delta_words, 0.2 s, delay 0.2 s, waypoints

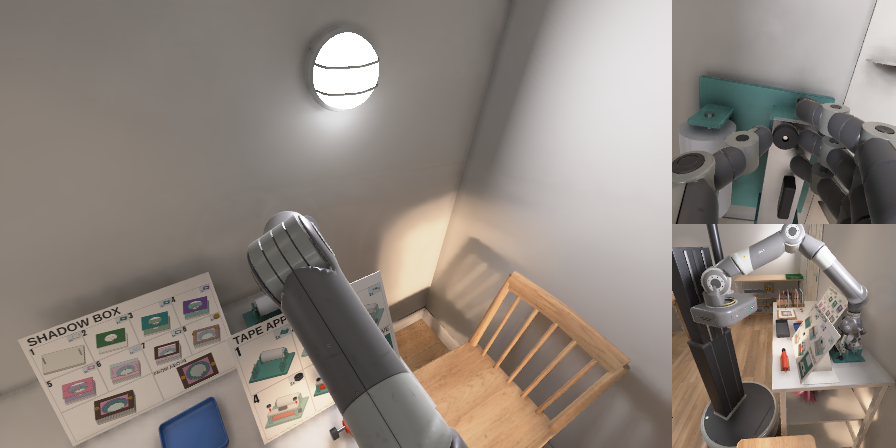R -88 842 634, 0 100 0, 58 0 -81, 23, tips 0 -23 176, 30 19 178, 0 23 179, -30 18 178. Base. Camera 937, 0 64 77, 100 0 0

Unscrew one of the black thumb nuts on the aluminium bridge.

R left 1 ccw 6 close 17t500516494i500495497m500491497r500494498 B500500500
